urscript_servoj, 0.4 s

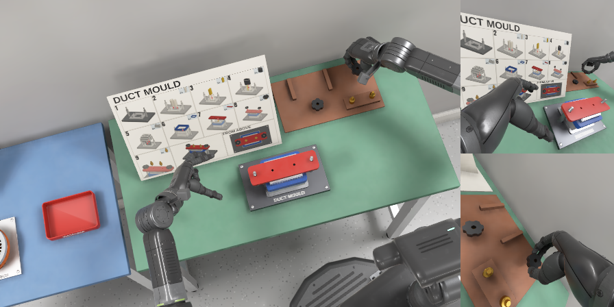R joints 64 54 -75 76 64 -44 22, 588 -365 55, 0 0 -100, 100 9 0, 26, tips 15 25 124, 24 66 125, 6 65 125, -10 42 56, -22 41 51. L joints 46 43 -41 81 100 -57 8, 531 163 142, -26 -69 -67, -94 34 0, 96, tips 15 11 123, 24 -102 125, 6 -105 125, -10 -40 66, -21 -39 59. Torso joints 366. Base. Camera 27 275 1641, 33 -12 -94, -56 -82 -10
servoj([1.1145, 0.9471, -1.3124, 1.3252, 1.1129, -0.7728, 0.3837]) # right
rq_move(186) # right
set_thumb([0.015, 0.025, 0.124]) # right
set_index([0.024, 0.066, 0.125]) # right
set_middle([0.006, 0.065, 0.125]) # right
set_ring([-0.010, 0.042, 0.056]) # right
set_little([-0.022, 0.041, 0.051]) # right
servoj([0.7973, 0.7581, -0.7221, 1.4086, 1.7521, -1.0007, 0.1351]) # left
rq_move(0) # left
set_thumb([0.015, 0.011, 0.123]) # left
set_index([0.024, -0.102, 0.125]) # left
set_middle([0.006, -0.105, 0.125]) # left
set_ring([-0.010, -0.040, 0.066]) # left
set_little([-0.021, -0.039, 0.059]) # left
set_torso([0.366])
set_base([0.000, 0.000, 0.0000])

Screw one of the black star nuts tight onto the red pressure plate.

servoj([1.1314, 0.9320, -1.3153, 1.4696, 1.0801, -0.8301, 0.4093]) # right
rq_move(225) # right
set_thumb([0.017, 0.042, 0.120]) # right
set_index([0.023, 0.059, 0.123]) # right
set_middle([0.005, 0.056, 0.122]) # right
set_ring([-0.010, 0.043, 0.056]) # right
set_little([-0.021, 0.042, 0.050]) # right
rq_move(1) # left
set_thumb([0.015, 0.010, 0.124]) # left
set_index([0.023, -0.104, 0.125]) # left
set_little([-0.021, -0.039, 0.060]) # left
set_base([0.000, 0.000, -0.0001])
